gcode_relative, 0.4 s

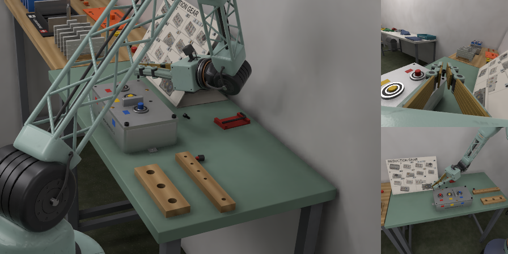R 676 -480 130, 85 49 -21, 50 -87 -1, 12. Base. Camera -1006 161 869, 80 -39 -46, -41 -91 5

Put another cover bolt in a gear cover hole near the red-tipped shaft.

G91 G1 X-0.5 Y-1.9 Z-6.5 A0.0 B0.0 C0.0 S0.0
